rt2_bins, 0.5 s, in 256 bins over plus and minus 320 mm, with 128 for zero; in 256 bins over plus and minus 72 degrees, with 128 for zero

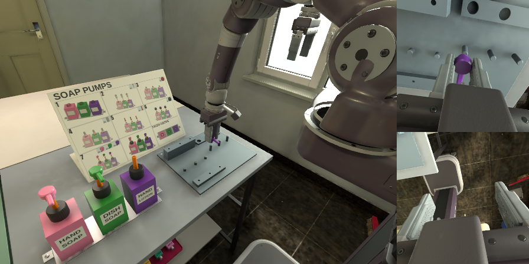R 349 -276 361, 0 0 -100, 0 -100 0, 94. L 457 44 70, 1 0 -100, -3 -100 0, 27. Base. Camera 35 536 519, 59 -59 -55, -68 -73 5

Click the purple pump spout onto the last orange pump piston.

0 128 128 128 128 128 128 0 125 166 152 128 129 128 254 128 128 128
